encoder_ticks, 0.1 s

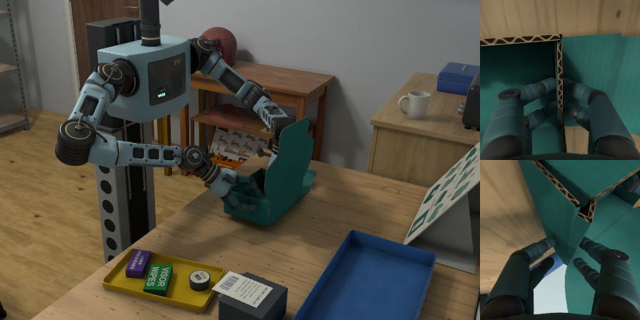R joints 53 65 -78 117 34 -32 -4, 532 -165 85, 67 41 -62, 0 83 55, 26, tips 17 -13 134, 19 29 132, -19 28 131, -19 -17 134. L joints 53 17 -62 77 52 -95 -44, 509 75 16, 1 0 -100, 6 100 0, 0, tips 18 3 129, 19 -11 125, -19 -6 123, -19 8 124. Torso joints 638. Base. Camera 1129 -1274 798, -45 79 -42, 86 51 3
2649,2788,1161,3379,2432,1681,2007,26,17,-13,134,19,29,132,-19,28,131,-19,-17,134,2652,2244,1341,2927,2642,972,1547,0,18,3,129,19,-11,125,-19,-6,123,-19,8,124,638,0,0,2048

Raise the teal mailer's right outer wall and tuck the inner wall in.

2650,2773,1161,3380,2415,1654,2010,11,18,-5,132,19,21,131,-19,28,132,-19,-16,134,2647,2241,1337,2914,2640,984,1542,0,17,-2,127,19,-1,121,-19,3,119,-19,-3,119,638,0,0,2048
